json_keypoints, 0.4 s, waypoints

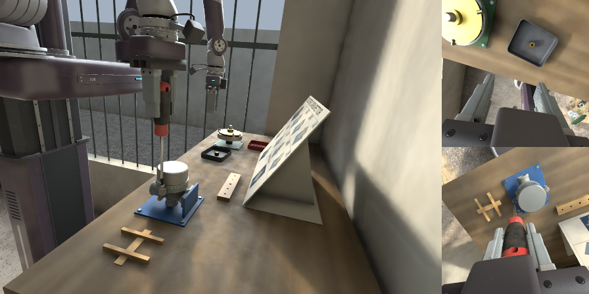R 330 -122 244, 2 0 -100, 23 97 0, 32. L 293 329 182, 0 0 -100, 14 -99 0, 60. Base. Camera 558 -514 325, -24 92 -32, 96 28 9
{"right": {"points": [327.4, -122.4, 363.5, 324.3, -147.7, 243.4, 336.0, -97.2, 243.7]}, "left": {"points": [292.8, 328.9, 301.6, 298.4, 289.4, 181.6, 286.8, 368.7, 181.6]}, "base": [0.0, 0.0, 0.000]}

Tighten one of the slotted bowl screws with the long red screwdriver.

{"right": {"points": [329.1, -121.5, 358.1, 327.1, -131.3, 238.1, 335.2, -112.5, 238.1]}, "left": {"points": [293.0, 329.0, 301.6, 298.4, 289.5, 181.6, 286.8, 368.7, 181.7]}, "base": [0.1, -0.1, 0.000]}
